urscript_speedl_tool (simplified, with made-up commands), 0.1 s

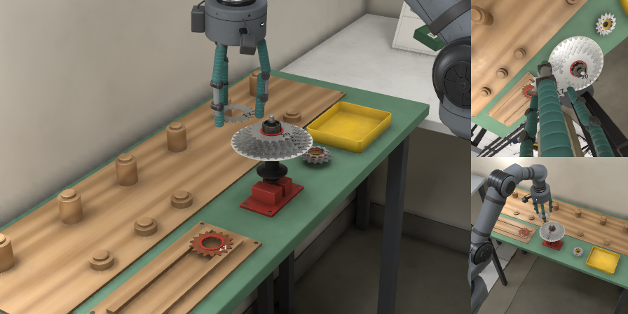R -20 579 1227, -5 100 6, 57 -2 82, 71. Base. Camera 775, -1 48 88, 100 3 0

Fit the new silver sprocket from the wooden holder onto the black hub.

speedl(in_tool([-0.079, 0.155, 0.005, -0.02, -0.01, 0.35]), a=5)
rq_move(124)
set_base([0.000, 0.000, 0.00])
